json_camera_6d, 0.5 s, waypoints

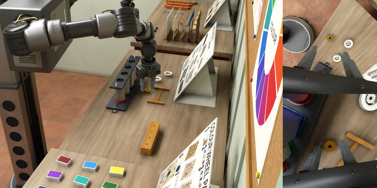R 30 -32 1653, -2 86 52, 90 -21 38, 44. L -71 -344 1865, -2 85 52, 99 -6 13, 60. Base. Camera 860, 2 -85 -52
{"right": {"position": [0.030, -0.032, 1.653], "rotation": [-0.437, -0.472, 0.766, 0.899, -0.212, 0.382], "gripper": 0.044}, "left": {"position": [-0.071, -0.344, 1.865], "rotation": [-0.139, -0.516, 0.845, 0.990, -0.057, 0.128], "gripper": 0.060}, "base": [0.000, 0.000, 0.000]}

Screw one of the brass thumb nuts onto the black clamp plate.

{"right": {"position": [0.030, -0.022, 1.659], "rotation": [-0.437, -0.471, 0.766, 0.899, -0.214, 0.382], "gripper": 0.044}, "left": {"position": [-0.071, -0.343, 1.865], "rotation": [-0.139, -0.515, 0.846, 0.990, -0.057, 0.128], "gripper": 0.060}, "base": [0.000, 0.000, 0.000]}
